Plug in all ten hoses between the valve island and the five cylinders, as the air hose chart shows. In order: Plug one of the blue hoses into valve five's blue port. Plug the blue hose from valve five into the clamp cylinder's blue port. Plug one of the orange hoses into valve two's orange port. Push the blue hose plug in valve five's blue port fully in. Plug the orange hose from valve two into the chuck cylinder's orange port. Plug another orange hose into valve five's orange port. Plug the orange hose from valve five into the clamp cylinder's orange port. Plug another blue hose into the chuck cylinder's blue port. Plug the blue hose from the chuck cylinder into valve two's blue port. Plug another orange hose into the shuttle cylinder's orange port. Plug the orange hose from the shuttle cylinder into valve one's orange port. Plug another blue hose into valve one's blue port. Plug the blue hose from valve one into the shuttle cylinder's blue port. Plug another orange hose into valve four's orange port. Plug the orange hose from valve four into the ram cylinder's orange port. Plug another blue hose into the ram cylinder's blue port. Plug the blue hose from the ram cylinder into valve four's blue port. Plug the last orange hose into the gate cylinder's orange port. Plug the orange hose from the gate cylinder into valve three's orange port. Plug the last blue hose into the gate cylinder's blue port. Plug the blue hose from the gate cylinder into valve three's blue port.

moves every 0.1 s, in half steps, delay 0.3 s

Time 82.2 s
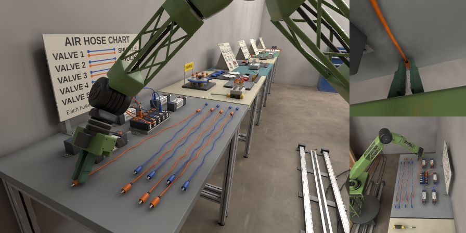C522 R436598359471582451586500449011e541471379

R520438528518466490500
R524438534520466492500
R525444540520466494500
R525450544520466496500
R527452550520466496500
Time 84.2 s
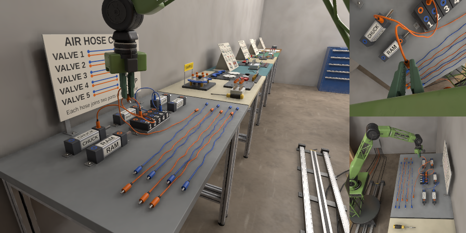C522 R464555411494600507578500563011e571446384

R529486564514466516500
R527490568514466516500
R527490566512466518500
R527492566510466518500
R525494564508468518500
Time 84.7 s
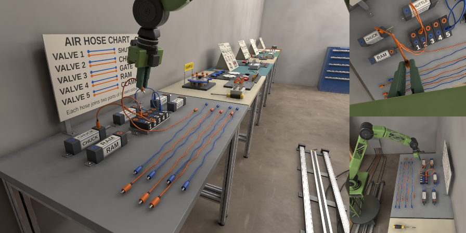C522 R471552429477596515554500584011e584438389

R523496560508470518500
R519496554506472516500
R519498550504474514500
R515500548502476514500
R515502546502476514500
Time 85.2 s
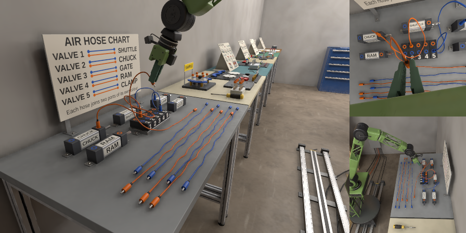C522 R478550445458590512528500596011e595434397

R513502544502478514500
R513504542502478514500
R513506544502476514500
R511508546500476514500
R509512548500474514500
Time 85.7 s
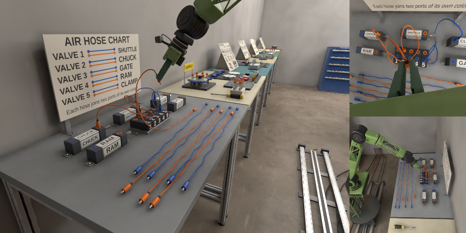C522 R481551456446584504509501600011e598434404

R509516552500472518500
R505524556498468520500
R495536554496466520500
R485546542496466520500
R476556524494466520500
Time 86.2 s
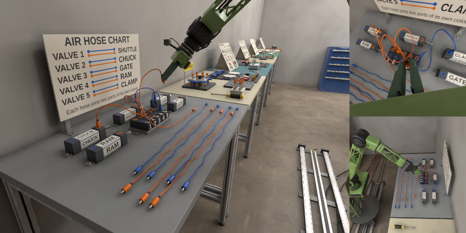C522 R484554469435576490485500599011e599437416

R468560508492466520500
R464564491492468518500
R464564484492472516500
R470560482494482510500
R478552486
